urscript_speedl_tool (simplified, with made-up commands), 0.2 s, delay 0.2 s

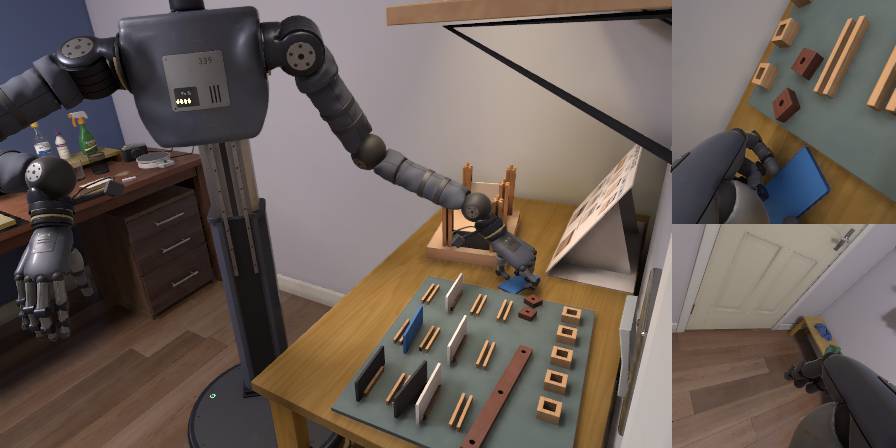R -467 412 640, 0 100 0, 12 0 -99, 96, tips 15 -12 123, 21 106 124, 4 106 125, -13 107 122, -28 104 102. L 397 665 996, 22 96 16, -59 0 81, 26, tips 16 -18 107, 16 -76 108, 6 -43 67, -9 -40 59, -21 -40 53. Base. Camera 664, -4 42 91, 100 9 0

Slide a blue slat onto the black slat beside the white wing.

right: speedl(in_tool([0.000, 0.000, 0.000, 0.00, 0.00, 0.00]), a=5)
right: rq_move(0)
right: set_thumb([0.000, 0.000, 0.000])
right: set_index([0.000, 0.000, 0.000])
right: set_middle([0.000, 0.000, 0.000])
right: set_ring([0.000, 0.000, 0.000])
right: set_little([0.000, 0.000, 0.000])
left: speedl(in_tool([-0.011, 0.001, -0.043, 0.00, 0.00, 0.00]), a=5)
left: rq_move(224)
left: set_thumb([0.000, 0.000, 0.000])
left: set_index([0.000, 0.000, 0.000])
left: set_middle([0.000, 0.000, 0.000])
left: set_ring([0.000, 0.000, 0.000])
left: set_little([0.000, 0.000, 0.000])
set_base([0.000, 0.000, 0.00])
